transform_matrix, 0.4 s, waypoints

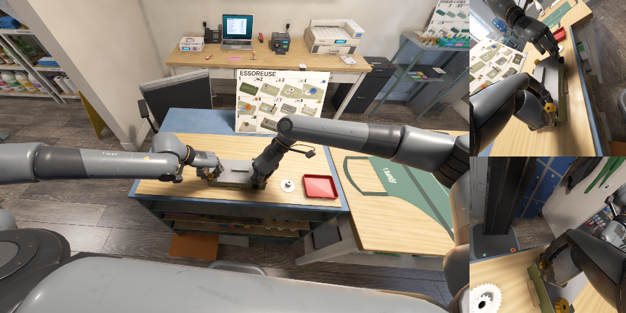R 452 -68 84, 0 1 -100, -65 76 0, 17, tips 17 29 123, 25 63 124, 6 63 124, -14 42 56. L 444 134 83, -1 0 -100, -47 88 1, 17, tips 17 -29 123, 25 -63 124, 6 -63 125, -13 -42 57. Base. Head 6 53. Camera 125 8 645, 60 6 -80, 10 -99 0
right matrix: -0.759 -0.651 0.000 0.452 -0.651 0.759 0.006 -0.068 -0.003 0.005 -1.000 0.084; gripper: 0.017; thumb: 0.017 0.029 0.123; index: 0.025 0.063 0.124; middle: 0.006 0.063 0.124; ring: -0.014 0.042 0.056
left matrix: -0.880 -0.475 -0.011 0.444 -0.475 0.880 0.000 0.134 0.010 0.005 -1.000 0.083; gripper: 0.017; thumb: 0.017 -0.029 0.123; index: 0.025 -0.063 0.124; middle: 0.006 -0.063 0.125; ring: -0.013 -0.042 0.057
base: 0.000 0.000 0.000
head: 0.105 0.927

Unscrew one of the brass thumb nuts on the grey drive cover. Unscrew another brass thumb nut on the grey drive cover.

right matrix: -0.177 -0.984 -0.005 0.452 -0.984 0.177 0.000 -0.069 0.000 0.005 -1.000 0.085; gripper: 0.002; thumb: 0.017 0.037 0.121; index: 0.025 0.056 0.123; middle: 0.006 0.058 0.122; ring: -0.014 0.043 0.056
left matrix: -0.385 -0.923 0.000 0.443 -0.923 0.385 -0.001 0.133 0.001 -0.001 -1.000 0.083; gripper: 0.002; thumb: 0.018 -0.041 0.119; index: 0.024 -0.056 0.123; middle: 0.006 -0.056 0.122
